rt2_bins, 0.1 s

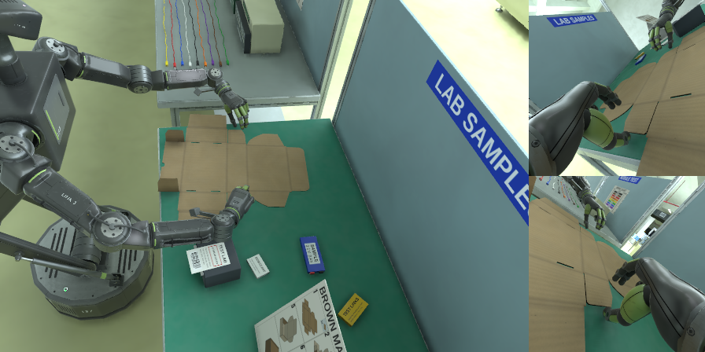R 644 -185 35, 23 42 -88, 39 79 48, 52, tips 15 13 124, 24 80 125, 6 81 125, -9 40 66, -22 39 59. L 673 200 37, 30 -48 -82, -44 70 -57, 52, tips 15 -13 124, 23 -80 126, 6 -80 125, -10 -40 66, -22 -39 60. Base. Camera 531 -945 1117, 15 62 -77, 99 -12 10

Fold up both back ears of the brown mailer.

0 128 128 127 128 128 127 117 128 128 128 128 128 128 128 128 128 128 128 128 128 128 128 128 128 128 128 128 128 117 128 128 128 128 128 128 128 128 128 128 128 128 128 128 128 128 128 128
